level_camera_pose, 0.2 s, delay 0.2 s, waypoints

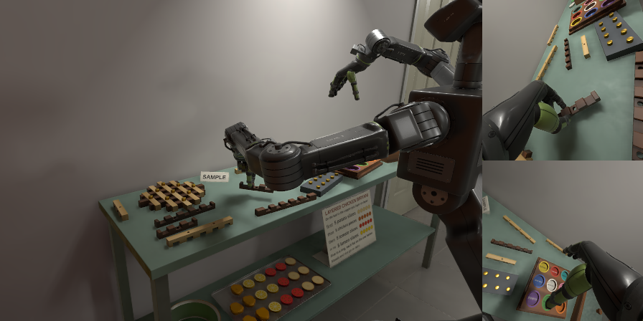R 399 155 1251, 0 100 1, -60 -1 80, 96, tips 15 -12 123, 21 106 124, 4 106 125, -13 107 122, -28 104 102. L 36 428 1032, 2 100 -1, -26 0 -96, 6, tips 15 -31 124, 16 -60 125, 7 -45 63, -10 -43 56, -22 -42 50. Base. Camera 484, 0 32 95, 100 0 0
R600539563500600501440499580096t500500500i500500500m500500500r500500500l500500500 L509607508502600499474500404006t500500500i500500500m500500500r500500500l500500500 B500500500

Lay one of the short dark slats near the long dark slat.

R600539563500600500440500580096 L509609508502600499474500403000t500493498i501507498r500501500
